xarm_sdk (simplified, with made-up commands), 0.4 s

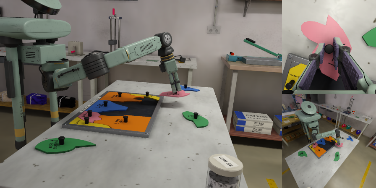R 811 157 91, 30 14 -94, 43 -90 1, 18. Base. Camera 999 -1068 387, -28 92 -26, 95 30 4
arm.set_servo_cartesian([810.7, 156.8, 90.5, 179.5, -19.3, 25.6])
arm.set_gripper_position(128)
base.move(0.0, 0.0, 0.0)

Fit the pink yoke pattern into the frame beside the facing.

arm.set_servo_cartesian([765.6, 148.8, 89.7, 180.2, -19.0, 57.2])
arm.set_gripper_position(109)
base.move(-0.1, 0.1, 0.0)
